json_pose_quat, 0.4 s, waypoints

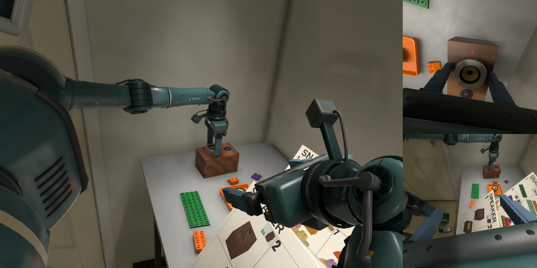R 418 -121 411, -1 85 -52, 98 12 17, 110. L 588 460 106, -1 -1 -100, 5 100 -1, 70. Base. Camera 198 -415 672, 32 82 -47, 94 -33 6
{"right": {"position": [0.418, -0.121, 0.411], "rotation": [0.314, -0.548, -0.678, -0.376], "gripper": 0.110}, "left": {"position": [0.588, 0.460, 0.106], "rotation": [0.005, -0.023, -1.000, 0.004], "gripper": 0.070}, "base": [0.000, 0.000, 0.000]}

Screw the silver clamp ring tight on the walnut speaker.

{"left": {"position": [0.588, 0.460, 0.105], "rotation": [0.004, -0.024, -1.000, 0.003], "gripper": 0.030}}
